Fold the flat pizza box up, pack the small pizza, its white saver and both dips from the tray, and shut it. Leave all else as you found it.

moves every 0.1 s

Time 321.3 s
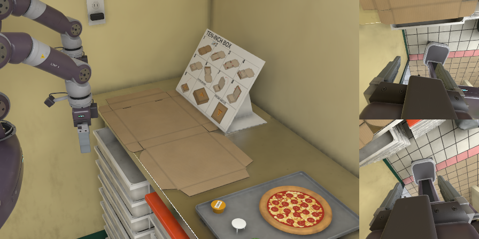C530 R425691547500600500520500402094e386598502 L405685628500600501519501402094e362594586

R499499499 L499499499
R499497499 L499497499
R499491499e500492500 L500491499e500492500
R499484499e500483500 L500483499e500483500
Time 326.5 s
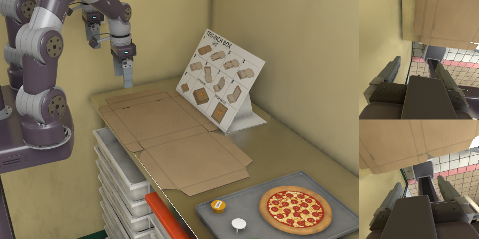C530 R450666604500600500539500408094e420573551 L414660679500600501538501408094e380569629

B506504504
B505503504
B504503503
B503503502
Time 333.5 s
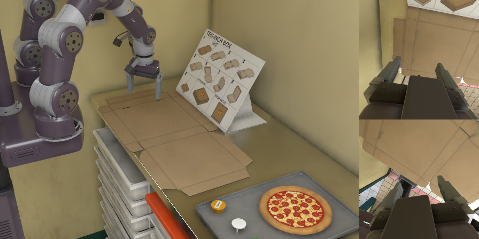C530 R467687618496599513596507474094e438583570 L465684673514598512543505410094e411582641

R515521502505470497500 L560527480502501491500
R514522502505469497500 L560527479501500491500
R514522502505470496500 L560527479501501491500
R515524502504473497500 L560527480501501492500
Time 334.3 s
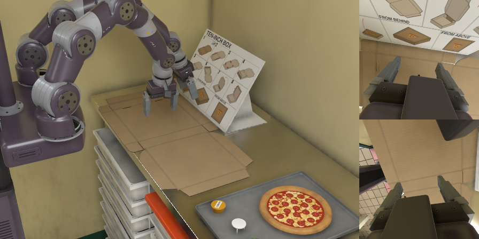C530 R479704620491598519591500542094e451596576 L508703660530594514542500409094e437607637

hold
hold
hold
B502502502
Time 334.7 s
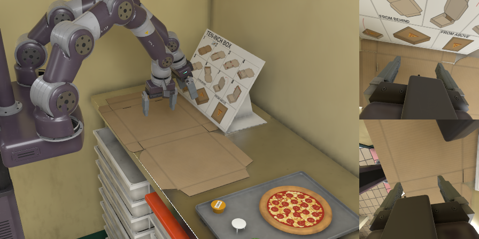C530 R478704620492598519591500542094e451596576 L507703660531594514542500409094e437607637

B508507508
B513511512
R500500503 B510509510
hold
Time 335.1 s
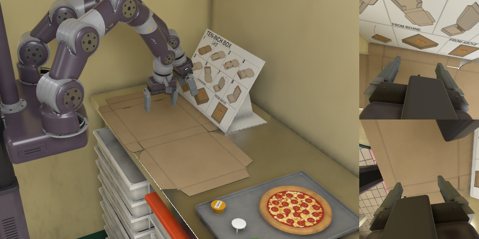C530 R479704627491598519590500544094e453596583 L507703667530594515544500410094e437607644

hold
hold
hold
hold
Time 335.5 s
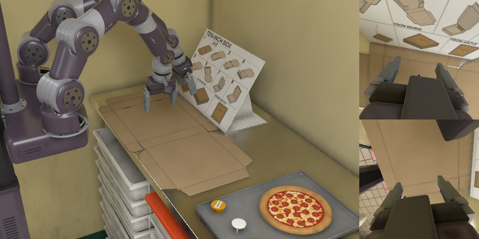C530 R478704627491598519590500544094e453596583 L507703668531594515544500410094e437607644

hold
hold
hold
hold
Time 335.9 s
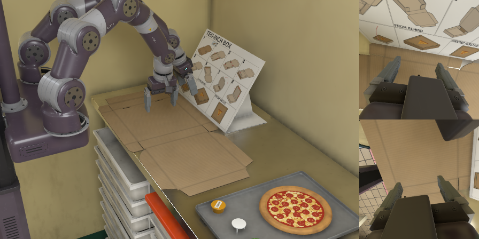C530 R479704628491598518590500545094e453596583 L507703669530594515544500410094e437607644

hold
R500515500 L501515501
R501531500 L502531503
R502536500 L503536503
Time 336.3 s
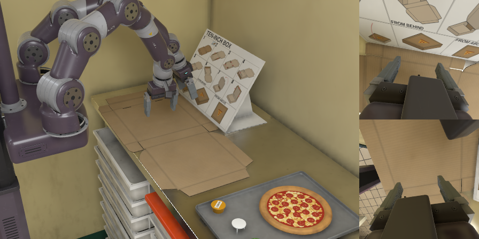C530 R479711628491598518590500545094e455600585 L508710669530594515544500410094e439612645

R502534499 L503534502
R500526499501500500500 L500526501
R499519499 L498519500
R499513499 L498513499
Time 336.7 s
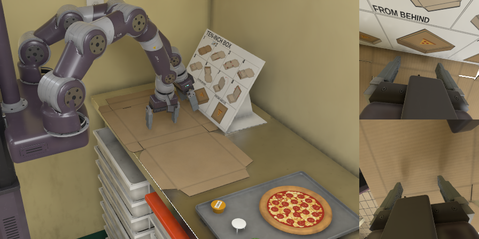C530 R480722628490598519589500545094e459609588 L509721670530594515544500410094e443621646

R499511499 L499511499
R499509499 L501509500
R499508499 L502508501
R500506500 L501508501
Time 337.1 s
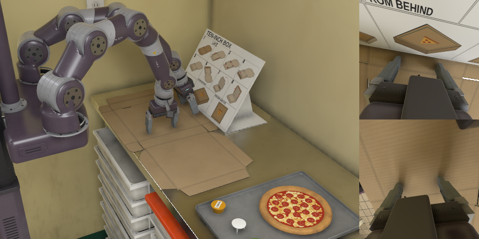C530 R479727628491598519589500545094e460613589 L509726670530594515544500410094e444624646

R500507500 L501511500
R500508500 L500511500500500500500
hold
hold
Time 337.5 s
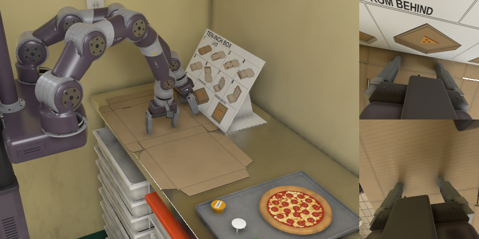C530 R479727628491598519589500545094e460613589 L509726670531594516544500410094e444625646

R500506500 L503503500
R500505500 L507496501
L513494504
L513497505500501499500
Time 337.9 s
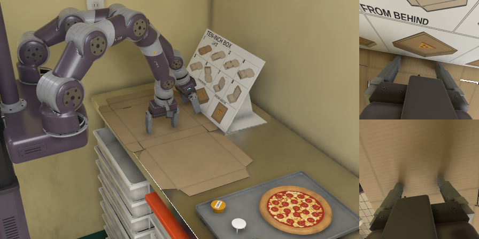C530 R479727628491598519589500545094e460613589 L512725671530594515544500410094e444626647

R496505498 L508498503
R491505495 L503499501
R486505493
R484505492
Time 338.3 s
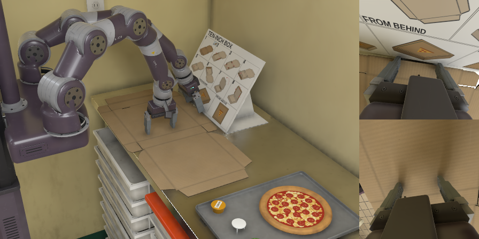C530 R477727627491598519589500545093e458611589 L514725672531594515543500410094e445627647

R488505494
R493503496 L497497499
R497495498 L488492494
R499483496500502500500 L478485486500502501500
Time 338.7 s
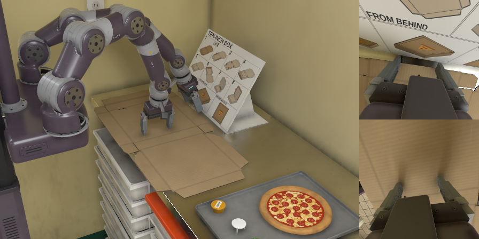C530 R475727626491598519589500545094e457610588 L512723671531594515543500410094e444624646

R506472484498512500500 L477480469501512502500
R514470468496524501500 L481479453502523503500
R521481456495531502500 L483487442502530504500
R526494449495535502500 L484496437502535504500
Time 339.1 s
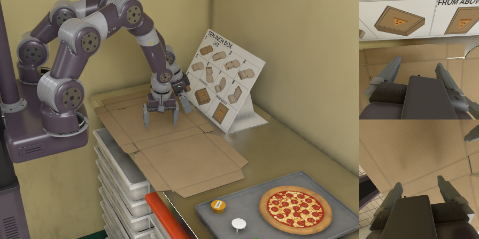C530 R481716614495598517599502515094e458600580 L503716652531595508515504401094e439611638

R527500445494537502500 L483500435501537505500
R526500445494537502500 L481500435501536505500
R525500446494536501500 L480500435500536504500
R524500445494536501500 L480499436500537504500
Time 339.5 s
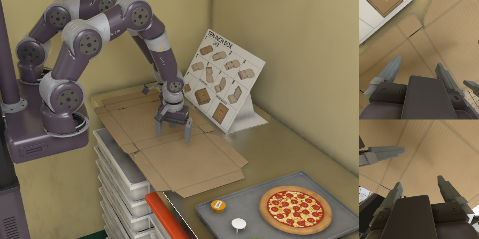C530 R491716593499599512594505466094e465597568 L497716628527596497467506406094e438607626

R525500445494537501500 L479500435500538505500
R525501445493537502500 L480500436499537505500
R524506447494534502500 L480502437498534504500
R521512453495529501500 L481505442498529503500
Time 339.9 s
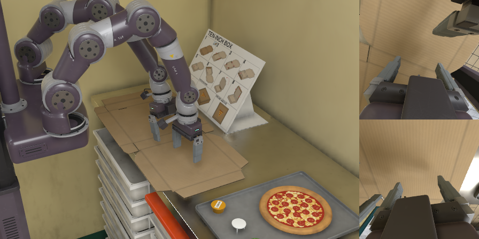C530 R503717569500600504562503422094e472599556 L489716600515598485422503438094e436607613

R512516472496517500500 L487511464499517502500
R503517490 L494516488499506501500
R499515500 L498515500
R499512502 L499511501
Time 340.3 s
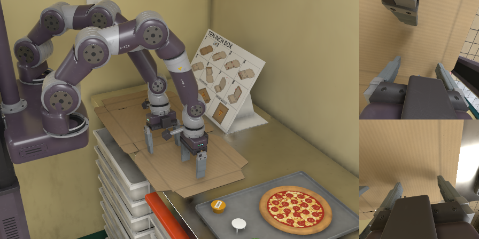C530 R508724559499600501544501410094e477605553 L485722587509598482410500455094e438612608

R499509500 L498509500
R499507499 L498508499
R499506499 L499506499
R499505500 L499505500
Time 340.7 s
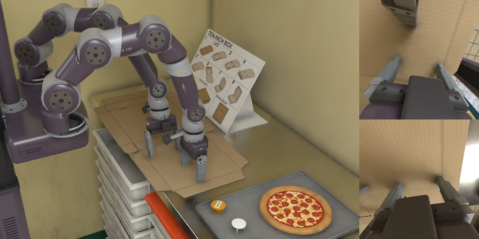C530 R508728559500600500544500410094e479608553 L485726587509598482410500455094e439615608

R498505501 L499504501
hold
hold
R497504500 L497504500
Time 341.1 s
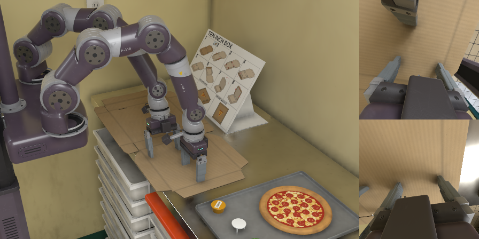C530 R508728559500600500544500410094e479608553 L485726587510598482410501455094e439615608

R494504499 L495503499
R489503498 L489503498
R483503496 L483503496
R481503495 L481503495
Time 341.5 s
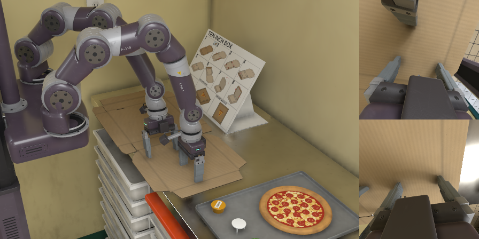C530 R505728558501600500544500410094e478607553 L482726586510598482411501455094e438614607

R483503496 L483503496
R489503498 L489503498
R494502499 L494503499
R496495500 L496506500
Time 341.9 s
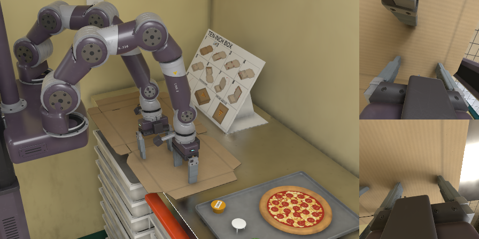C530 R501728557501600500544500410094e477606552 L478726585510598482411501455094e436612606

R497486498 L496508500
R504473490501500501500
R511467479503500502500
R518476467503500502500
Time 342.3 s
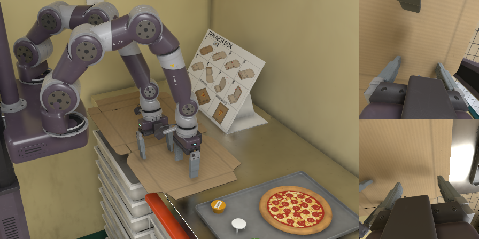C530 R502720554499600501544502410094e473598547 L478726585510598481411501455094e436613606

R522490462503500501500
R514509475
R504523492
R500525500499500500500
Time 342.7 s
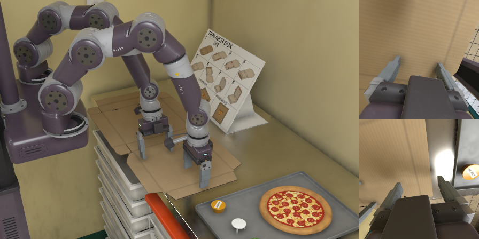C530 R509721542498600505544506411094e477603539 L478726585510598482411501455094e436613606

R499520501
R499515500
R499511500
R499506500
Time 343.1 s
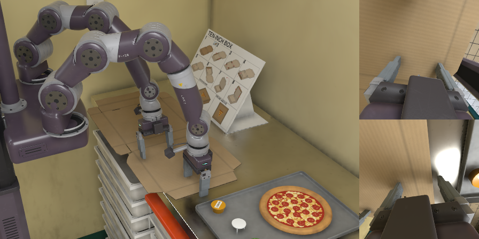C530 R509728542498600504544505411093e480608539 L478726585510598482411501455094e436613606

hold
hold
R498502505
R497502509
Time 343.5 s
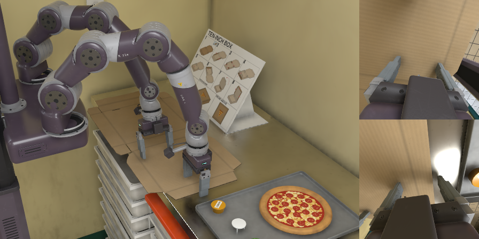C530 R509728542499600503544504410094e480608540 L478726585510598482411501455094e436613606

R496502512
R494503513503499502500
R494503511
R495503509
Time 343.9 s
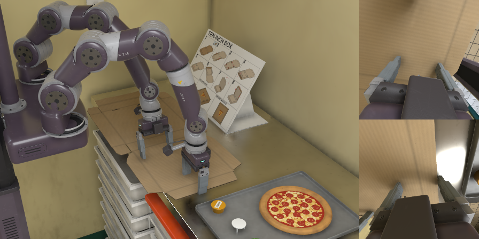C530 R508728545499600503544504410094e480608542 L478726585510598482411501455094e436613606

R495501509 L496508499
R495499509504500502500
R495497508
R494494506
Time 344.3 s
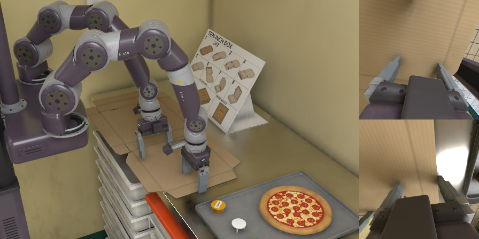C530 R508728546499600504545504411094e480607543 L478726586510598483411501455094e436612606

R494492505
R494492506
R493491507
R494491506
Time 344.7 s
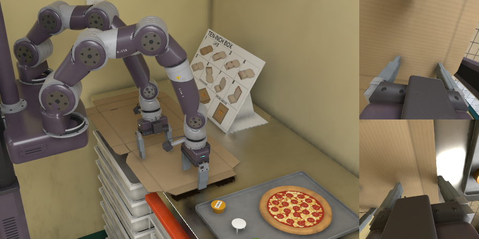C530 R508725547499600505545505411094e478605543 L478726586509598483411501455094e436612606

R498497497501501502500
R503505488500501501500
R505511488
R502514495
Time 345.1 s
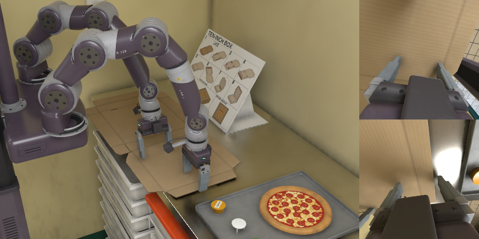C530 R509725544498600505545505411094e479607540 L478726586510598482411501455094e436612606

R497509505
R494501512
R494494512
R495488510
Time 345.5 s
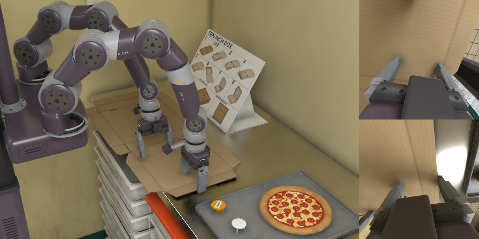C530 R508727546499600504544504410094e479607542 L478726585510598483411501455094e436612606

R493486512500500501500
R491487515499500500500
R490490517499500500500
R490494516499500500481
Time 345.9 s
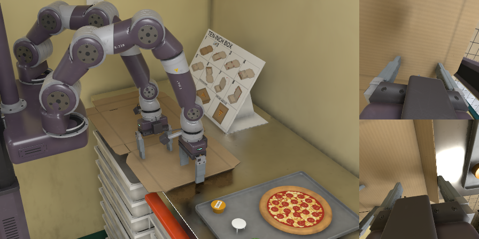C530 R507721549500600501544500410094e475601547 L478726585510598483411501455094e436612606

R492499513
R495501509502500501466
R497502506
R497503506501500501481
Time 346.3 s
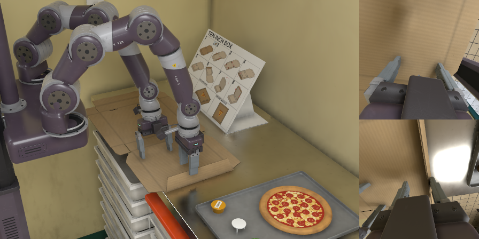C530 R504720553501600499545499411056e474600549 L478726585510598482411501455094e436612606

R497507506
R498510504
R499515503
R498516503
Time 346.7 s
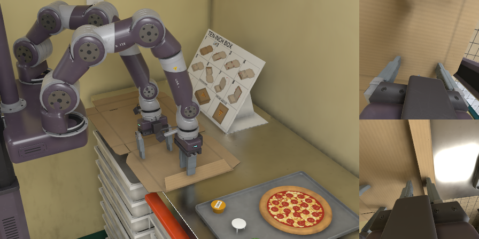C530 R503725556500600499545500411036e476604551 L478726585510598482411501455094e436613606

R499511501
R500503499501500500503
R501492497
R502484494
